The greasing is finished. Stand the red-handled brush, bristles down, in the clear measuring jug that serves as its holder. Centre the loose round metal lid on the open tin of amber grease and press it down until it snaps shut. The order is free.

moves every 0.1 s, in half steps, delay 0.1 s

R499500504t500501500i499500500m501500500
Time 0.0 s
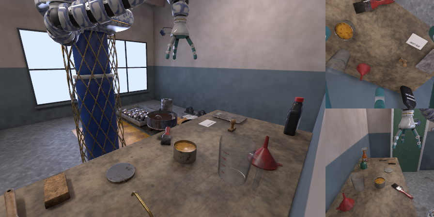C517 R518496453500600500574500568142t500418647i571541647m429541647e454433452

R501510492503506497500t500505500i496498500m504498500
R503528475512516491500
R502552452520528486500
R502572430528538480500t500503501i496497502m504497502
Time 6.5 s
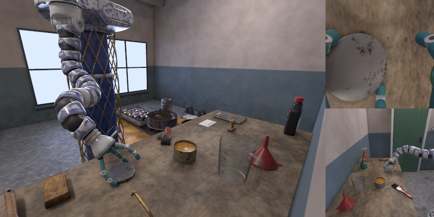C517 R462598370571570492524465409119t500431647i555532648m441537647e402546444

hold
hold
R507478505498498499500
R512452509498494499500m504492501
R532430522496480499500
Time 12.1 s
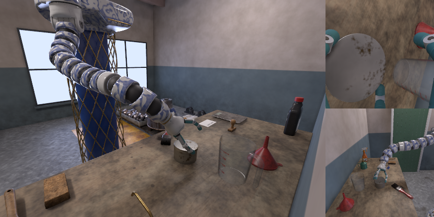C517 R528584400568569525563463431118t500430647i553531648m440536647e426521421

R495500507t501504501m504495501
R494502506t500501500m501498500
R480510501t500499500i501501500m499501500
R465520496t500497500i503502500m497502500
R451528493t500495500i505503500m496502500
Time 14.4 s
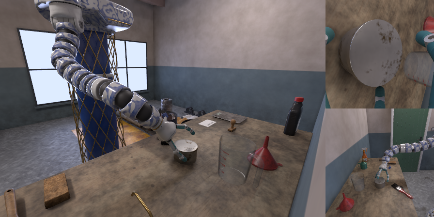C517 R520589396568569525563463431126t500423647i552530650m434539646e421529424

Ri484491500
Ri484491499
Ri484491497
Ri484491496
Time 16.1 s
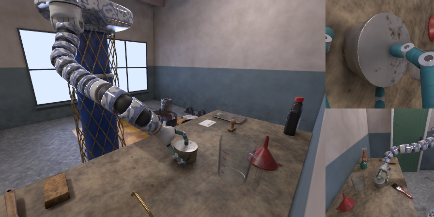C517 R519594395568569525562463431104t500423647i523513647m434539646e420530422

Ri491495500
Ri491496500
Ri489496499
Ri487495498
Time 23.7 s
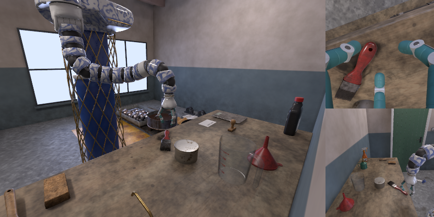C517 R508589466502600500599498490062t500461647i534520647m466520647e451520505

R501498503
hold
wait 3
R500500500
R499500497
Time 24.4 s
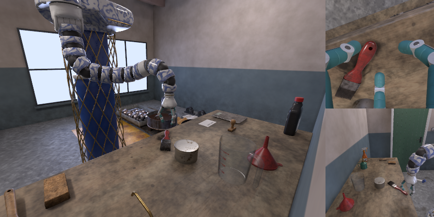C517 R508589466502600500599498490062t500461647i534520647m466519647e452520505

hold
hold
hold
hold
R496500475500498500500e508526467
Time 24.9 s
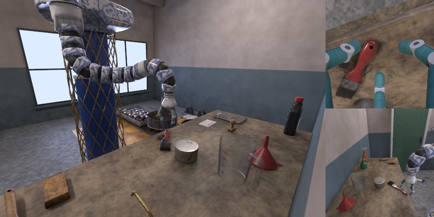C517 R508589465502600500599498490062t500461647i534520647m466519647e452520504

R492500450
R493500431498496499500
R492498433498496499500
R491502454
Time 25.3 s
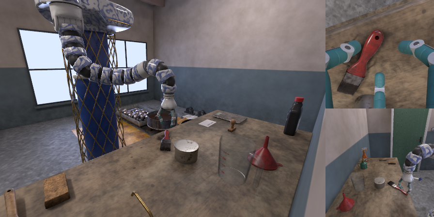C517 R507589457502600499600498491062t500461647i534520647m466519647e452522500

R496500477
hold
hold
hold
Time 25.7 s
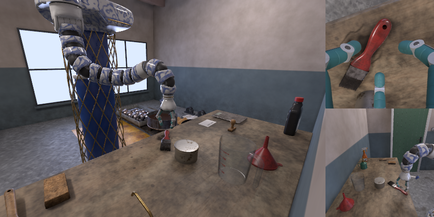C517 R506589453502600499600498492062t500461647i534520647m466519647e453523496

R499522504
R499544504
R499566504
R499574502
R499568502
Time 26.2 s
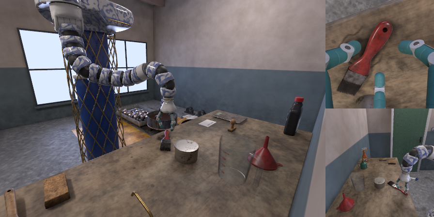C517 R506594453502600499600498493062t500461647i534520647m466519647e452526495

R501554503
R501534504
hold
hold
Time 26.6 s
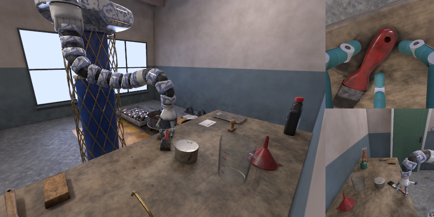C517 R506603453502600499600498492062t500461647i534520647m466519647e450531493

hold
Rt500505500i496497500m505497500
hold
Rm505497500
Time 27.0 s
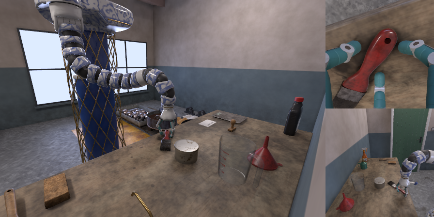C517 R506603453501600499600499492058t500462647i531518647m469518647e451531493

Rt500505500i496498500m505497500
Rt500505500i496498500m505497500
Rt500505500i496498500m505497500
Rt500505500i496498500m505497500
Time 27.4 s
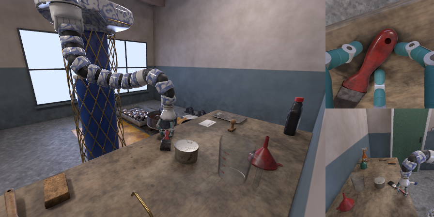C517 R506603453501600499600499492050t500463647i528516647m474515647e451531492

Rt500506500i496498500m505497500
Ri496498500m505497500
Rt500501500i496497500m505497500
Ri496497500m505497499
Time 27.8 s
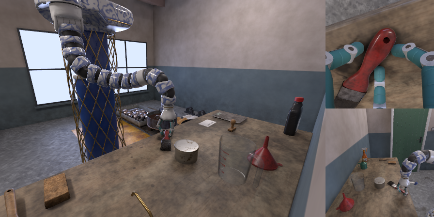C517 R506603453501600499600499492041t500465647i523514647m479512647e451531492

Ri496497500m505497499
Ri496498500m505497500
Ri496498500m504498500
Ri496498500m504498500
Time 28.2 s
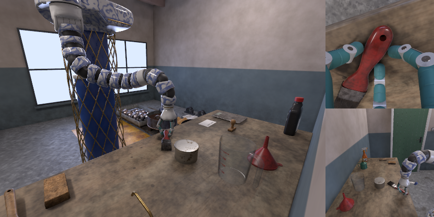C517 R506603453501600499600499492034t500465647i519511647m485509647e451531492

Ri496498500m505497500
Ri496498500
Ri496498500m501500500
Ri496497500
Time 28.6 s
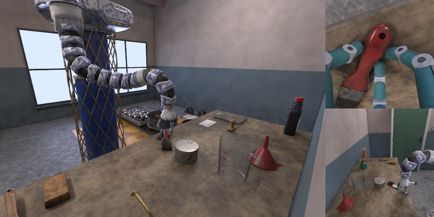C517 R506603453501600499600499492028t500464647i515508647m488507647e451531492

Ri495497500
Ri499499500m501499500
Rt500509497i490494494m511493494
Rt500518494i481489487m520488487
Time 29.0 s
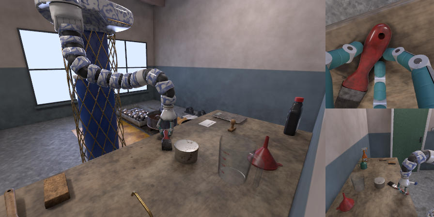C517 R506603453501600499600499493024t500465647i511507646m490506646e451531492

Rt500524491i476486481m525485481
R499492502t500524491i482487486m519487485
R499466502t500523492i484488487
R499440502t500523491m517487486
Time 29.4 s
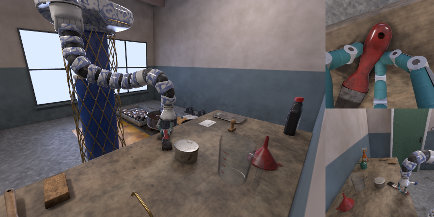C517 R506603453501600499600499492016t500467646i506505643m495505644e451531493

R501422504t500520493i487489490m514488489
R501430504t500518494i490490493m511489492
R501454503t500520493i488489491m513488489
Rt500522492i486487489m516486487
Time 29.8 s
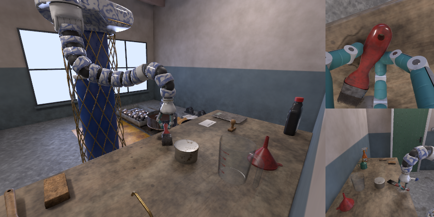C517 R506592453503600499600497492017t500467646i506505644m494505644e452525495

Rt500523491i485486487m517485485
hold
Ri485486488m516485486
hold
R501484503500502500500
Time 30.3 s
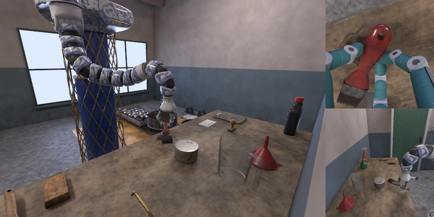C517 R506591453502600499600498492016t500467646i506505643m495505644e452524495

R504456499i487485488m516484486
R516422491498510495500
R537394475494520487500
R560384458491534478500
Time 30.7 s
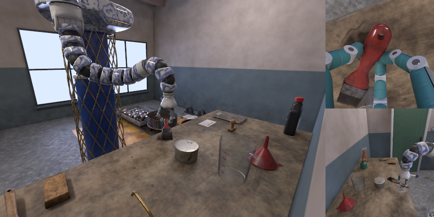C517 R508581451504600498599496488016t500466646i506505643m495504644e454519495

R580384444488548468500
R594392434486556463500i488486489m515484487
R600398430485560460500
R605400427485562459500
